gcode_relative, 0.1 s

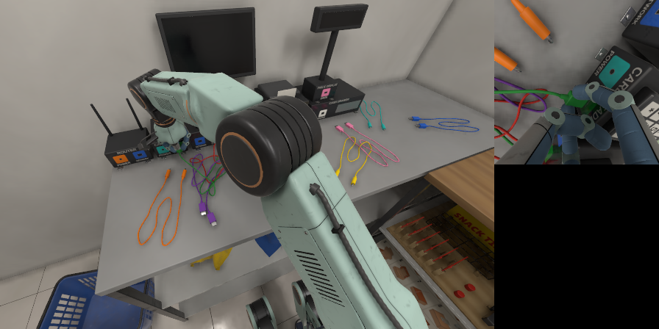R 638 230 44, 29 -3 -96, 96 2 29, 23, tips 0 28 102, 14 -5 142, -14 -5 142. Base. Head -21 47. Camera 88 182 491, 64 -24 -73, -35 -94 0

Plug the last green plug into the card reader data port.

G91 G1 X0.7 Y0.6 Z-1.8 A0.0 B0.0 C0.0 S7.9
